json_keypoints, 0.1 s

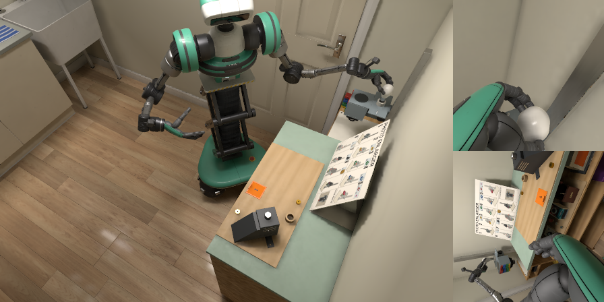R 347 -250 1103, -22 96 16, 71 27 -65, 96, tips 15 -12 123, 21 106 124, 4 106 125, -13 107 122, -28 104 102. L 389 712 1035, 70 35 -62, 47 -88 3, 49, tips 15 -15 125, 24 -79 125, 6 -79 125, -10 -43 56, -22 -42 51. Base. Camera 1228 -334 2064, -57 14 -81, 29 95 -4
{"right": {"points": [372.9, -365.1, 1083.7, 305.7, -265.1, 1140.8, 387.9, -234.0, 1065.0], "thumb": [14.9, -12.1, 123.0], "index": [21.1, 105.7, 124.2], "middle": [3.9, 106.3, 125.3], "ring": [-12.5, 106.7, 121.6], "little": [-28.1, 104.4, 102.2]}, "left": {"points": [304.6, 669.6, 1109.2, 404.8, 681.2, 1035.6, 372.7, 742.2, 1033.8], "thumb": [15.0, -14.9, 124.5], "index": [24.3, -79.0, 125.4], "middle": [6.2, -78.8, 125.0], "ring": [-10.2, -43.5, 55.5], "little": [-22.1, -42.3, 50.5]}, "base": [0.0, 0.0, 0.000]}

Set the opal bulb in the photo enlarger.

{"right": {"points": [372.8, -365.4, 1083.8, 305.6, -265.4, 1140.8, 387.8, -234.2, 1065.1], "thumb": [14.9, -12.0, 123.1], "index": [21.1, 105.6, 124.3]}, "left": {"points": [304.7, 671.4, 1106.3, 401.5, 689.8, 1032.6, 376.3, 737.7, 1031.3], "thumb": [16.1, -32.7, 122.1], "index": [23.5, -71.0, 124.4], "middle": [6.2, -70.5, 123.3], "ring": [-10.4, -42.9, 55.8], "little": [-21.7, -42.3, 50.5]}, "base": [0.0, 0.1, 0.000]}
